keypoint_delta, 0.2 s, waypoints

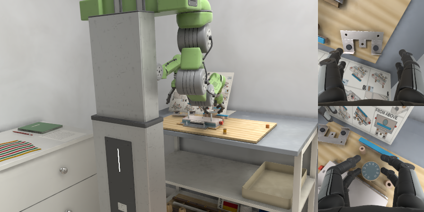R 296 405 1744, 3 74 67, 100 0 -4, 45, tips 18 -31 147, 18 30 146, -18 32 147, -18 -33 147. L 112 385 1925, 0 100 0, -97 0 23, 126, tips 18 74 147, 18 -74 146, -18 -74 147, -18 74 147. Base. Camera 485, -1 21 98, 100 5 0

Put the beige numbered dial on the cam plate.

R475484477480499493488499507t500500500i500500500m500497500r500505500 L500500500t500500500i500500500m500500500r500500500 B500500500
